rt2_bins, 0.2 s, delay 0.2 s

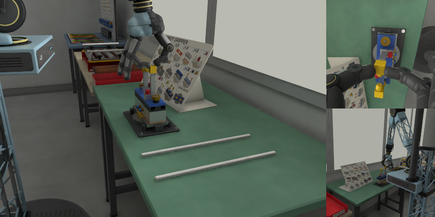R 530 -117 221, 15 1 -99, -98 -14 -15, 14, tips 0 -21 159, 30 95 176, 0 16 160, -30 102 173. Base. Camera 371 -1009 423, 20 91 -36, 98 -21 1

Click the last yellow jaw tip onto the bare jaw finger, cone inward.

0 128 129 125 128 128 126 255 128 134 125 128 129 128 128 120 123 128 128 128 128 128 128
